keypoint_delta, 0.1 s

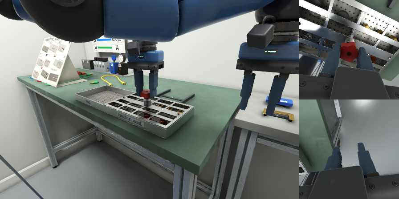R 219 128 285, 0 100 0, 79 0 -62, 34. L -13 146 441, 0 100 0, 89 0 -45, 36. Base. Camera 224, -1 36 93, 100 2 0

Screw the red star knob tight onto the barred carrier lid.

R501501500 L501501501478501489525501513 B500500500
